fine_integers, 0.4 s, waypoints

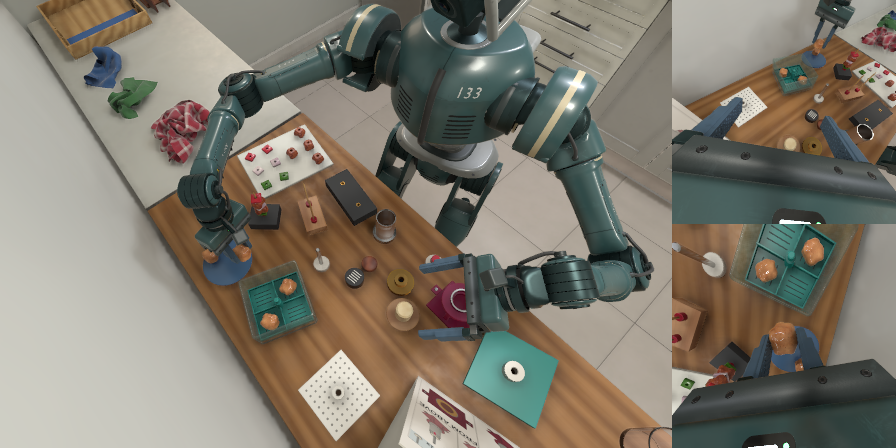R 577 -221 145, 7 15 -99, 99 8 8, 34. L 479 188 268, 43 -71 -56, -88 -46 -10, 110. Base. Camera 688 193 866, -35 -33 -88, -58 81 -7
57681,-22142,14456,-20801,-22787,-2437,3437,47915,18836,26818,20723,-13285,11747,11000,0,0,0

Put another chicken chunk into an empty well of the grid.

59740,-10881,14285,-19825,-23517,-2415,3109,47915,18842,26824,20717,-13285,11750,11000,-10,14,0
